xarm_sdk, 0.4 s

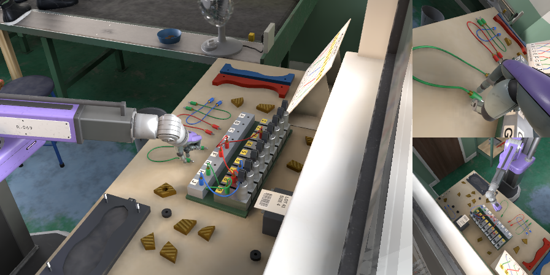R 596 332 22, 4 0 -100, -5 100 0, 0, tips 16 33 121, 17 62 122, 7 33 70, -8 29 65, -17 31 57. Base. Camera 1142 -647 962, -34 71 -61, 92 40 -4
arm.set_servo_cartesian([596.0, 332.0, 22.5, -180.0, 2.2, -177.0])
arm.set_gripper_position(0)
arm.move_thumb(16.0, 33.1, 121.2)
arm.move_index(16.7, 62.3, 122.3)
arm.move_middle(6.7, 32.9, 70.2)
arm.move_ring(-7.6, 28.6, 64.6)
arm.move_little(-17.2, 31.0, 56.8)
base.move(0.0, 0.0, 0.0)

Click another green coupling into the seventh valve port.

arm.set_servo_cartesian([590.0, 331.3, 42.1, -176.5, 0.3, -191.9])
arm.set_gripper_position(73)
arm.move_thumb(14.9, 27.8, 122.2)
arm.move_index(15.9, 67.4, 123.2)
arm.move_middle(6.7, 35.6, 85.4)
arm.move_ring(-8.6, 30.6, 74.6)
arm.move_little(-17.3, 31.8, 68.7)
base.move(0.1, -0.1, 0.0)
